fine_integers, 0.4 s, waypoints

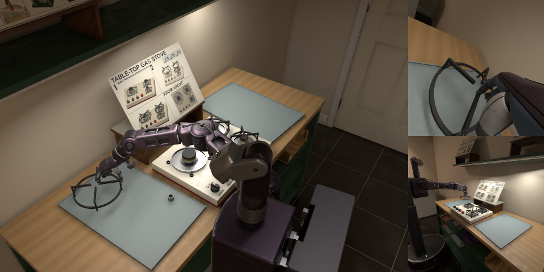R 650 -156 900, 2 2 -100, 79 61 3, 46, tips 13 -1 105, 12 79 105, 5 37 53, -9 35 47, -18 35 43. Base. Camera -84 494 1873, 35 -69 -64, -89 -46 0
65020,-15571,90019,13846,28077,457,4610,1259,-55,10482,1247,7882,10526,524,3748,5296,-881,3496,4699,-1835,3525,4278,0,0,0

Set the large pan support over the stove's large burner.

52833,-23193,94429,13955,27938,596,3086,1448,3611,10076,1519,4208,10072,524,3750,5287,-900,3517,4678,-1795,3485,4351,-1,-2,-4
